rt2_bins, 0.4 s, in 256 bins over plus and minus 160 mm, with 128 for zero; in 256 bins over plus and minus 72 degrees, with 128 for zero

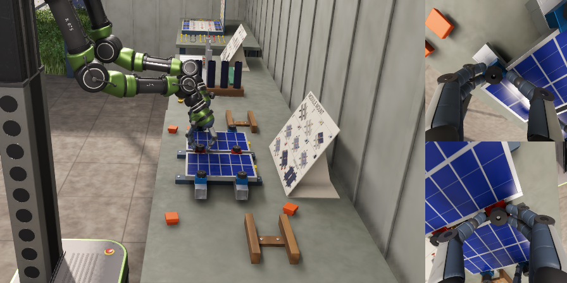R 563 -71 102, 0 0 -100, -94 34 0, 35, tips 0 -27 145, 12 25 146, -12 25 146. L 562 141 101, 0 0 -100, 69 -73 0, 34, tips 0 26 145, 12 -25 146, -12 -26 147. Base. Camera 519 -1685 845, 5 91 -41, 100 -3 5

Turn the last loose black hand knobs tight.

0 128 129 128 128 128 124 203 128 132 128 128 125 128 128 125 128 128 129 129 128 128 124 205 128 125 127 128 132 128 128 132 128 128 128 128
